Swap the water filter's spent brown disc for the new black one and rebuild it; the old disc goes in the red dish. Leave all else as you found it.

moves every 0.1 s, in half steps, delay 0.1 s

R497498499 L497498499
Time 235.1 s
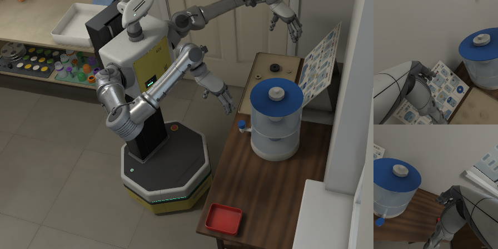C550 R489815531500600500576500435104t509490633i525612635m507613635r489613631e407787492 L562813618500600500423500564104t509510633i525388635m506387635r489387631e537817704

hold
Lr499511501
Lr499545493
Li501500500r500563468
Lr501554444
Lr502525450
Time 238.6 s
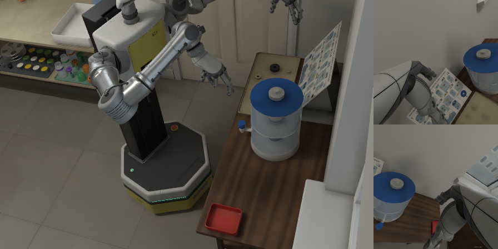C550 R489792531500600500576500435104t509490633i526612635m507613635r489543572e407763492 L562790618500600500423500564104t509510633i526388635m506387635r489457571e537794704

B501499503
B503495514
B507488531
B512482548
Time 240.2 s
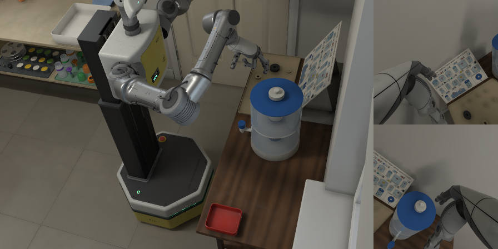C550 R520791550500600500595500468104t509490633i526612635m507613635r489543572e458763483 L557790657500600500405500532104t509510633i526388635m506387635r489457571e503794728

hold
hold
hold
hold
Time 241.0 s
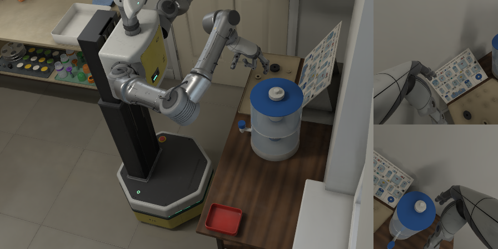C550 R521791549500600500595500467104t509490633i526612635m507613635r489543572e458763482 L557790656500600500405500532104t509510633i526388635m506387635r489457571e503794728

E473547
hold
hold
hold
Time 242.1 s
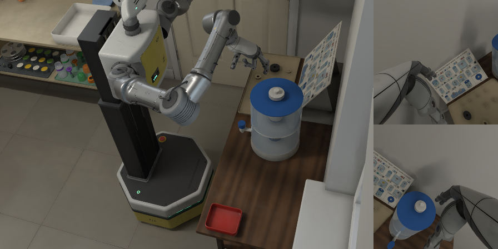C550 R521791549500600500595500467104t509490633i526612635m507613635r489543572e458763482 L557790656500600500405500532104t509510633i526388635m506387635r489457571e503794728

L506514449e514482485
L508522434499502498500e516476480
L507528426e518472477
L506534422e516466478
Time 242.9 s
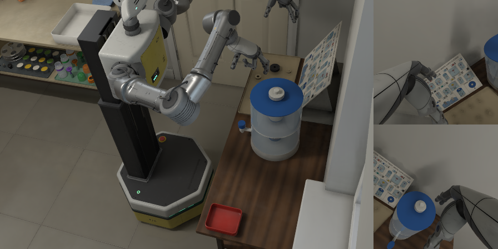C550 R521791549500600500595500467104t509490633i526612635m507613635r489543572e458763483 L560803630500600501406500533104t509510633i526388635m506387635r489457571e509782719

L495540460e503464484
L494534470e502470487
L496526480e501476489
L496518487498498501500e503488491
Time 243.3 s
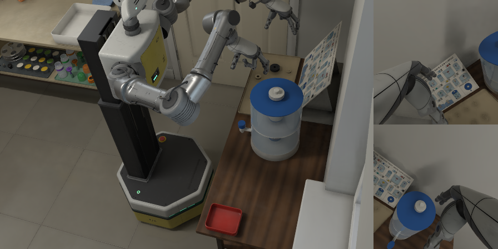C550 R521791549500600500595500467104t509490633i526612635m507613635r489543572e458763482 L560811622500600500406500533104t509510633i526388635m507387635r489457571e509774716

L496508495e503496495
Le503502497
hold
hold
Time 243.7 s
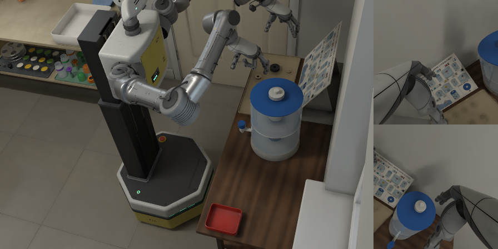C550 R521791549500600500595500467104t509490633i526612635m507613635r489543572e458763482 L560813621500600500405500532104t509510633i526388635m506387635r489457571e509773715

hold
hold
L495496497
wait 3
R520514497t501505501i500496501m500497500
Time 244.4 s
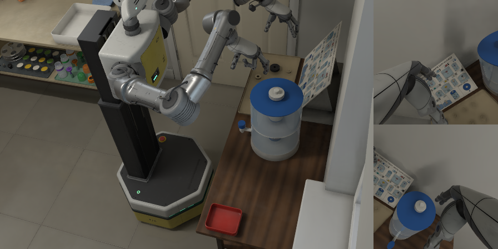C550 R521791549500600500595500467104t509490633i526612635m507613635r489543572e458763482 L560813621500600500405500532104t509510633i526388635m506387635r489457571e509772715

R546530497499500498500t501508501i500493501m500493500
R569548498t502511500i500491500m500490500
R582554498t502510500i500490499m500490500
R583554497499500496500t502510500i500490499m500490500
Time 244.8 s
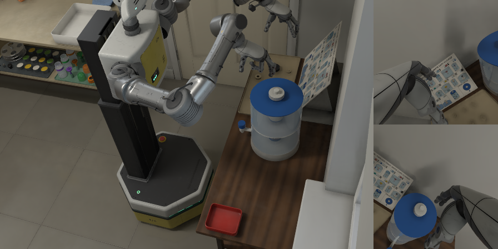C550 R531798549500600500595500468087t510500634i526603636m506604635r489543572e463768485 L560813621500600500405500532104t509510633i526388635m507387635r489457571e509772715

R575550498t501504500i500496500m500495500
R558540497t501505500i500496500m500495500
R542528499501500496500t499500500i500498500m501500500
R520514497t500513500i499491500m500493500r500501498
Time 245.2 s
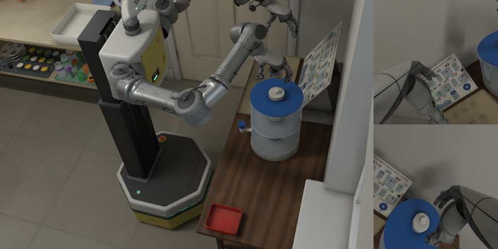C550 R545807548500600499595499468074t511507634i526596635m506597635r489543572e468773489 L560813621500600500405500532104t509510633i526388635m506387635r489457571e509772715

Rt500501500i500498500m500499500r500501500
R497498499t500504500i500497500m500497500
Rt499495500i500503500
hold
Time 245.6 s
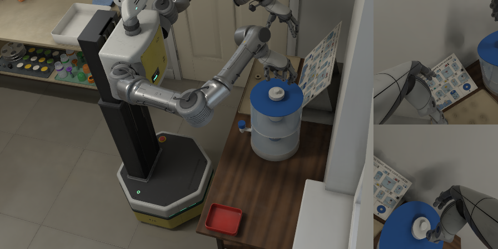C550 R548809548502600499595498467064t512512634i525591635m507594635r489544571e469774489 L560813621500600500405500532104t509510633i526388635m506387635r489457571e509772715

hold
hold
R495496497
hold
hold
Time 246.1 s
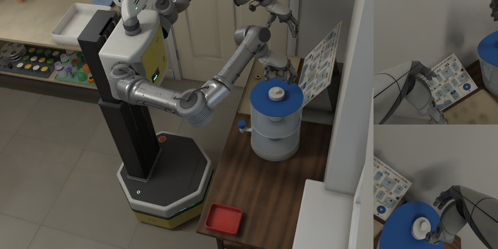C550 R548809548502600499595498467068t512509634i525593635m507593635r489544572e469774489 L560813621500600500405500532104t509510633i526388635m507387635r489457571e509772715

hold
R494526500
R490554501
R491574499
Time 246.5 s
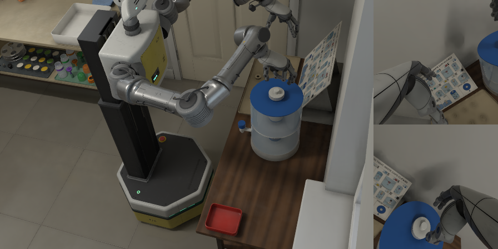C550 R548811548502600499595498467068t512509634i525593635m507593635r489544572e469775489 L560813621500600500405500532104t509510633i526388635m506387635r489457571e509772715

R493574498
R495562497
R496546499
R496524499
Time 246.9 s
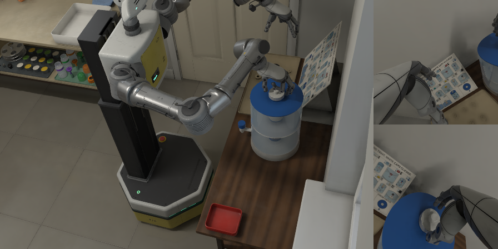C550 R547825548502600499595498467068t512509634i525593635m507593635r489544572e469782487 L560813621500600500405500532104t509510633i526388635m506387635r489457571e509772715

hold
R498498501
hold
Rt500501500i500498500m500498500
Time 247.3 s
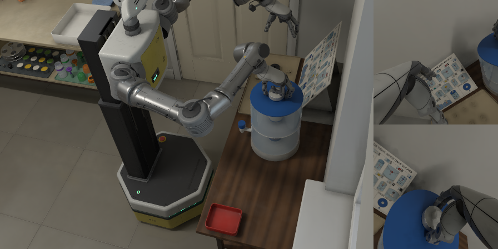C550 R547829548502600499595498467068t512509634i525593635m507593635r489544572e469784486 L560813621500600500405500532104t509510633i526388635m506387635r489457571e509772715

R499498498t501504500i500495500m500495500
Rm500495500
R499498498t501504500i500495500m500495500
Rt501504500i500495500m500495500
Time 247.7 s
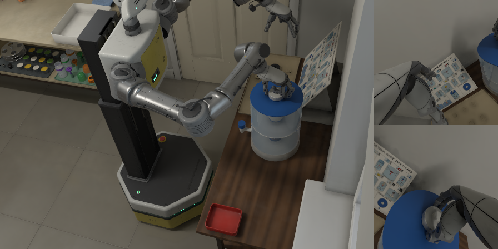C550 R547829548502600499595498467060t512512634i525588635m507588635r489544572e469784487 L560813621500600500405500532104t509510633i526388635m507387635r489457571e509772715

Rt500499500i500495500m500495500
Ri500495500m500495500
Rt500503500i500499500m500499500
Rt501511499i500498500m500497499r500500498
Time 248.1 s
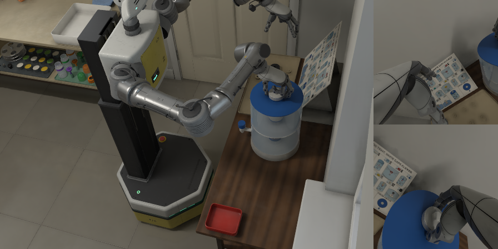C550 R547829548502600499595498467057t512511634i525584635m507584636r489544572e469784487 L560813621500600500405500532104t509510633i526388635m506387635r489457571e509772715

Rt501519498i500495499m500495498r500500497
Rt501519498i500493499m500492498
Rt501519498i499490499m500490498r500500497
Rt501518498r500500497
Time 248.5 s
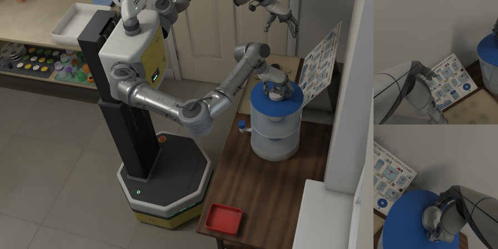C550 R547829548502600499595498467054t513514634i526584635m507584635r489544569e469784487 L560813621500600500405500532104t509510633i526388635m506387635r489457571e509772715

R497494499t501519498r500500497
R495476497t501519498r500501497
R495458491t501519498r500501497
R490452463t501519498r500501497
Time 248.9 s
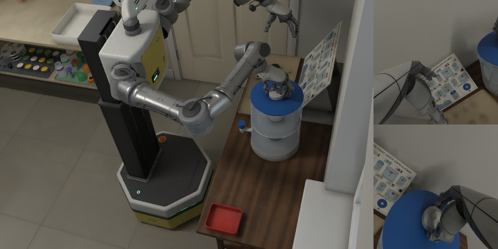C550 R547825548502600499595498468054t513514634i526583636m507584635r489545564e469782486 L560813621500600500405500532104t509510633i526388635m506387635r489457571e509772715

R486460433t501519498r500501497
R481476405t501519498r500501497e446506444
R479490393t501519498
R478498389t501519498r500501499
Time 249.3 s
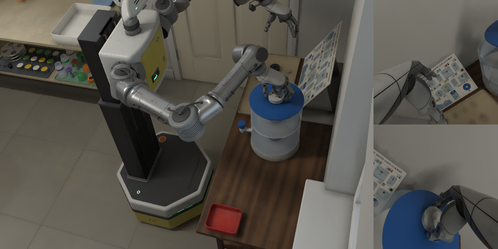C550 R544820534502600499595498468054t513514634i526583636m507584635r489546561e462780480 L560813621500600500405500532104t509510633i526388635m506387635r489457571e509772715

R478498391t501519497
R478496391t501519497
R478498391t501519497
R479508393t501519498
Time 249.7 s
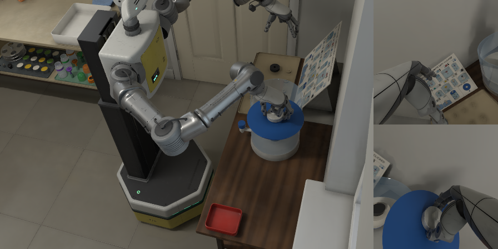C550 R540820511502600499595498468053t513514634i526583636m507584635r489547560e447782468 L560813621500600500405500532104t509510633i526388635m506387635r489457571e509772715

R481524399t501519498
R484550415t501519498
R487576435t501519498
R489596461t501519498
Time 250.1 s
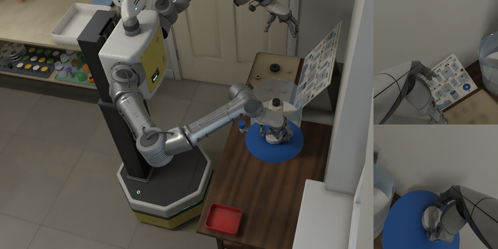C550 R537827491502600499595498468054t513514634i525583636m507584635r489547560e435786461 L559813621500600500405500532104t509510633i526388635m506387635r489457571e509772715

R494602481t501519498
R496606495t501519498
R497606497t502519497
R497608497t502519497
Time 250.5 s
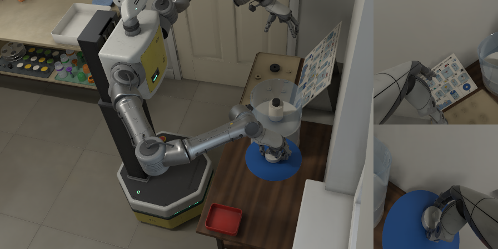C550 R536852487502600499595498468054t513514634i525583636m507584635r489547560e431797459 L560813621500600500405500532104t509510633i526388635m506387635r489457571e509772715

R498606494t502519497
R497606497t501519498
R497606497t501519498
R497606499t501519498
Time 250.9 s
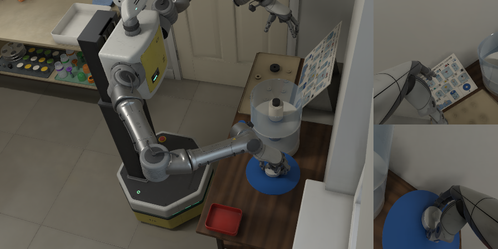C550 R536875486502600499595498468054t513514634i525583636m507584635r489547560e432808460 L560813621500600500405500532104t509510633i526388635m506387635r489457571e509772715

R497604497t502519498
R497596499t502519498
R497582499t502519498
R498560501t502519498
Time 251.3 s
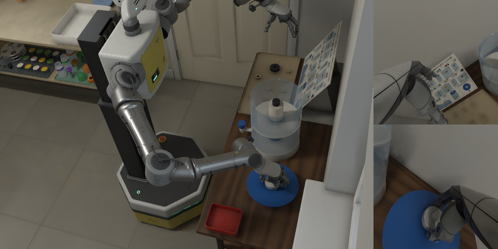C550 R536894486502600500595498468053t513514634i526583636m507584635r489547560e433816461 L560813621500600500405500532104t509510633i526388635m506387635r489457571e509772715

R499538503t502519498
R498518501t502519497
Rt502519497
Rt502519497
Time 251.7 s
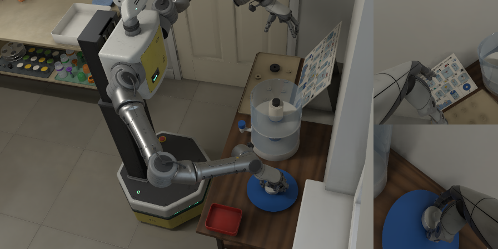C550 R536901485502600499595498468053t513514634i526583636m507584635r489547560e434821463 L560813621500600500405500532104t509510633i526388635m506387635r489457571e509772715

Rt502519498
Rt502519498
Rt502519498
R499496503t502519498
Rt502519498
Rt502519498
Rt502519498
Rt502519498
Rt502519497
R499498503t501510499i500495499m500495499 L494500489500508500500t501495501i500504501m500503500
Rt500500501i500499500m500499500 L490504465500520500500t501491501i500508501m500507500
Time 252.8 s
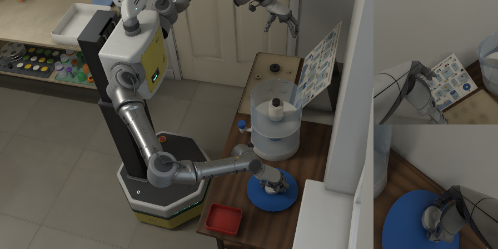C550 R536901486502600499595498467054t512514634i526583636m507584635r489547560e434821463 L559813620500600500406500534104t509509633i526389635m506388635r489457571e509773715

Rt500499500i500501500m500501500 L487508443500530500500t502489500i500510500m500510500
L486510433499536498500t502490500i500510500m500511500
R497488499t500500499i500502500m500501500 L485510431499536498500t502491500i500509500m500511500e527508461
R498470501m500502500 L485508431500538500500t502490500i500510500m500511500
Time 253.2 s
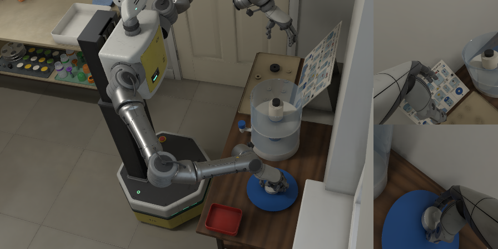C550 R536901486502600499595498467057t512511634i526585636m507585636r489547560e434821463 L557815609500600500415500552081t511497634i526400636m506399635r489457571e513774710

R498446501t499496500i500505500m500505500 L485508431500538500500t502489500i500510500m500511500
R496424499t499495500i500507500m500508500r500498505 L486508433497538499500t502489500i500510500m500511500
R489408497t499497500r501497507 L486510433497536499500t502490500i500510500m500511500
R481398494t500501500r501497507 L486510433498536501500t500496500i500502500m500502500
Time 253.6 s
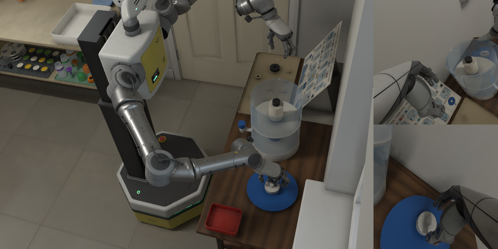C550 R535887485503600499594497467069t511507634i526592636m507592636r489545565e432813460 L554817593500600500434500575051t513483634i526415636m506415635r489457571e520777699

R471396489r500499506 L486508433498536501500t501478496i499511498m500510497r500499498
R461396484 L485508431498538501500t500501500i500503500m500502500r500499500
R454400482 L484508432499538498500t499501500i500501500m501500500
R451402480501500504500r500500501 L484508432499538498500t498509502i500498501m500498502r500500501e522512440
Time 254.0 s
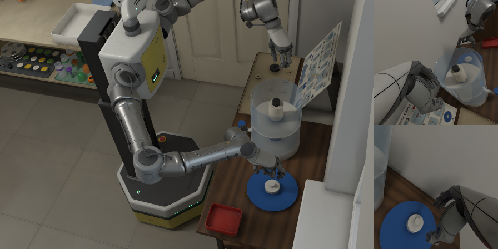C550 R530868483503600499594497467068t512509634i526592636m507593636r489544570e426804457 L552819580500600500454499589037t515474633i525421635m506421634r489456571e524779691

R451402479 L487508435497536499500e520510439
R451400479 L488510439498536501500t500501500m500501500e518512435
R451402480 L489508447498536501500
R451400480 L491504461498536501500
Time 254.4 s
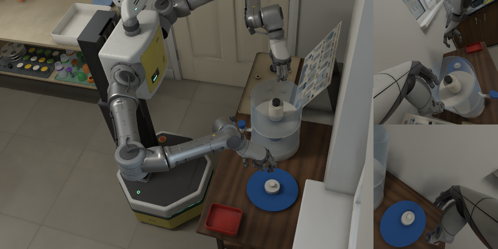C550 R520849478502600499594498467067t512509634i526592636m507593636r489543571e415793455 L550821566500600500479499598044t514479634i525420636m507419635r489456571e528781679

R454404482501498504500 L494502475497536499500
R456410483 L494502481499538498500
R464426487 L492504471500532500500
R472444491 L490510451500522500500
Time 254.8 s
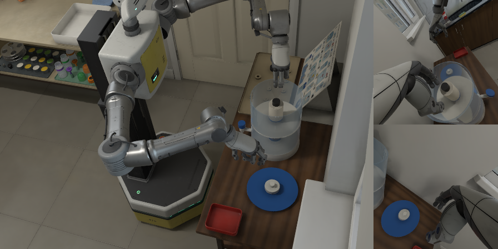C550 R510829474501600500595499468067t512509634i526592636m507593636r489543571e402782454 L548822559500600500508500600044t514479634i525420636m507419635r489456571e530784668

R483464493 L489514441500512500500
L489518449500508500500
L492514469e501504464
R497498505 L497506491
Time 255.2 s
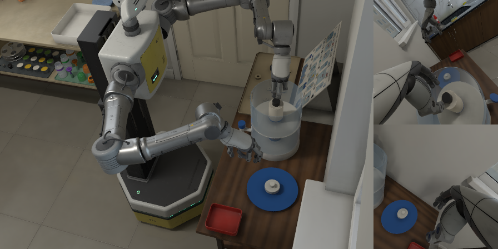C550 R508824472500600500595500468067t512509634i526592636m507593636r489543571e400780455 L546826548500600500515500599044t514479634i525420636m507419635r489456571e531786657

L499498503
hold
hold
hold
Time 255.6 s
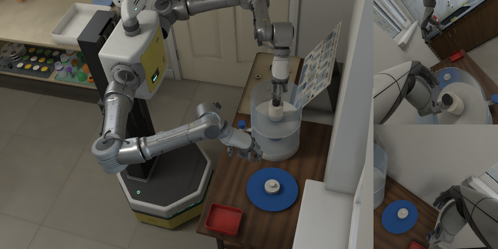C550 R508824473500600500595500468067t512509634i526592636m507593636r489543571e400780455 L546826548500600500514500599044t514479634i525420636m507419635r489456571e531786657

hold
L499500504
L500500506
hold
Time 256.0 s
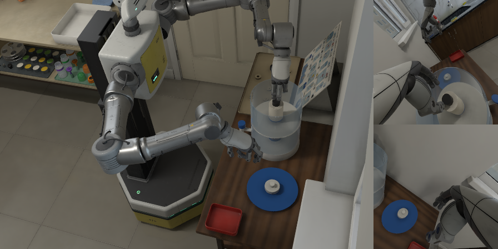C550 R508824473500600500595500468067t512509634i526592636m507593636r489543571e400780455 L546826548500600500514500599044t514479634i525420636m507419635r489456571e531786657

hold
hold
L497504503500516500500
L497510503500532500500
L499516503500540500500
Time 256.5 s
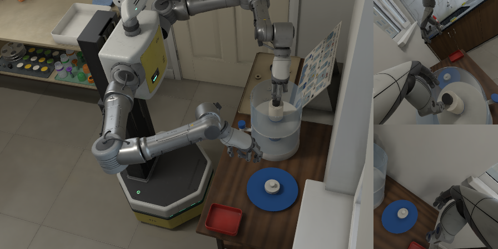C550 R508824473500600500595500468067t512509634i526592636m507593636r489543571e400780455 L547827548500600500518500598044t514479634i525420636m507419635r489456571e531787657

L499516503500540500500
L497516503500538500500
L497516505500538500500
L497516505500538500500
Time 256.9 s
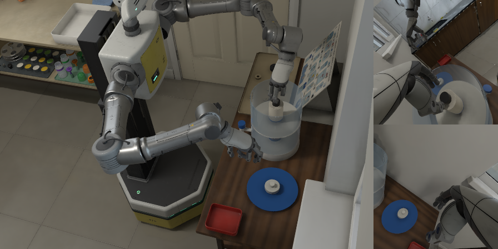C550 R508824473500600500595500468067t512509634i526592636m507593636r489543571e400780455 L546831548500600500548500588044t514479634i525420636m507419635r489456571e531793649

L499516504500538500500
L499514503500538500500
L498516501500540500500
L497516503502540499500e491500442
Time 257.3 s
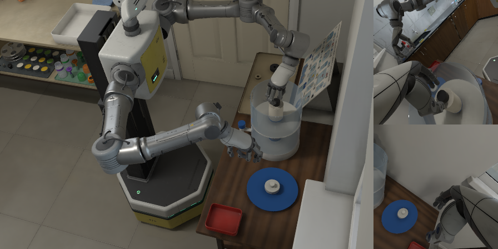C550 R508824473500600500595500468067t512509634i526592636m507593636r489543571e400780455 L547834549500600499568501574044t514479634i525420636m507419635r489456571e530795644

L497514503502538499500
L497514505500538500500
L497516503500538500500
L499516503502538499500
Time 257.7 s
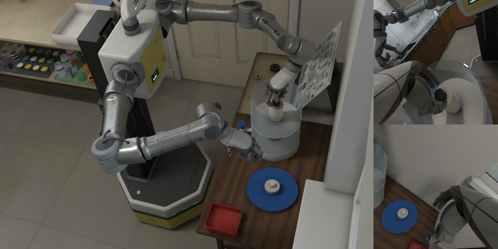C550 R508824473500600500595500468067t512509634i526592636m507593636r489543571e400779455 L546838549499600499586501552044t514479634i525420636m507419635r489456571e528796634

L499514503502536499500
L497508503502522499500
hold
hold
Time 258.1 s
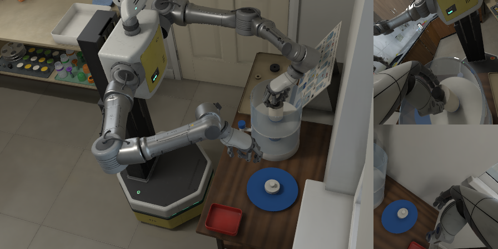C550 R508824473500600500595500468067t512509634i526592636m507593636r489543571e400779455 L546841548499600499595501530044t514479634i525420636m507419635r489456571e525796625

L497498505499500498500
hold
Lt500497500i500505499m500503500
R499498503 L499498504t501496500i500506499m500505500
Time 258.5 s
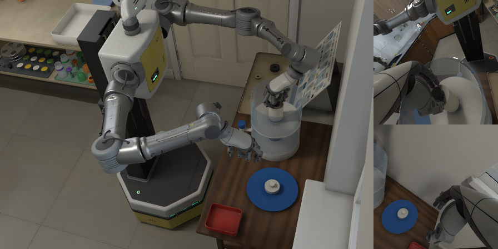C550 R508824473500600500595500468067t512509634i526592636m507593636r489543571e400779455 L546841549500600500595500530044t514479634i525420636m507419635r489456571e525796625

Lt501496500i500506500
Lt501496500i500504500m500505500
Li500504500m500505500
Lt500497500i500505500
